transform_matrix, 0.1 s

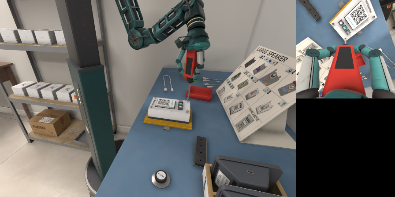R 185 -391 1044, 1 -1 -100, 48 88 -1, 38, tips 0 -31 151, 24 14 151, -19 11 151. Base. Camera -290 -746 1239, 52 71 -48, 81 -59 0
matrix: -0.877 0.480 0.008 0.185 0.480 0.877 -0.014 -0.391 -0.014 -0.008 -1.000 1.044; gripper: 0.038; thumb: 0.000 -0.031 0.151; index: 0.024 0.014 0.151; middle: -0.019 0.011 0.151
base: 0.000 0.000 0.000

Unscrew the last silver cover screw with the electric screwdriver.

matrix: -0.878 0.479 0.005 0.185 0.478 0.878 -0.009 -0.391 -0.009 -0.005 -1.000 1.036; gripper: 0.023; thumb: 0.000 0.000 0.136; index: -0.014 -0.008 0.124; middle: 0.017 -0.010 0.122
